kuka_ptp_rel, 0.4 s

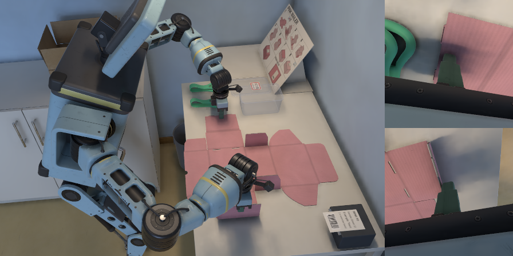R joints 95 49 -81 100 78 -86 44, 503 -266 106, 1 1 -100, 11 -99 -1, 0. L joints 102 56 -109 106 75 -65 61, 445 303 15, 1 0 -100, 12 -99 0, 0. Torso joints 438. Base. Camera 429 -1000 1172, -7 72 -69, 100 4 -5

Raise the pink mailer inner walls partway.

R: PTP_REL {A1 1.26, A2 -0.19, A3 -0.93, A4 0.23, A5 0.72, A6 -0.01, A7 0.55}
R: GRIP(0.3)
L: PTP_REL {A1 0.01, A2 0.05, A3 0.01, A4 -0.03, A5 0.04, A6 0.02, A7 -0.09}
L: GRIP(0.3)
